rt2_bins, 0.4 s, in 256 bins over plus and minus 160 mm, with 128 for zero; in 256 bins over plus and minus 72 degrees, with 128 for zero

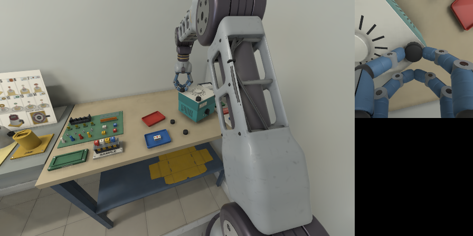R 974 -97 170, 0 0 -100, 33 94 0, 21, tips 19 -19 146, 18 19 146, -18 5 143, -18 -6 143. Base. Head -19 39. Camera 321 162 503, 74 -26 -63, -33 -94 0

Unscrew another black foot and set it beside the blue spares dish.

0 125 140 128 128 128 216 242 128 128 128 128 128 128 128 128 128 128 128 128 128 128 128 128 128
